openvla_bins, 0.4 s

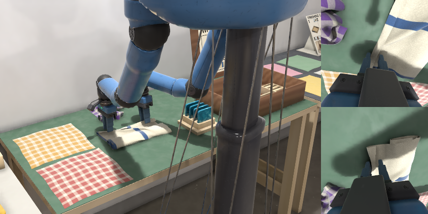R -73 61 1890, 12 95 29, 58 17 -80, 24. L -242 95 1821, 0 91 43, 59 34 -73, 24. Base. Camera 1678, -1 -91 -42

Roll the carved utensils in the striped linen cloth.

127 127 129 128 128 128 66 127 127 129 128 128 128 66 128 128 128
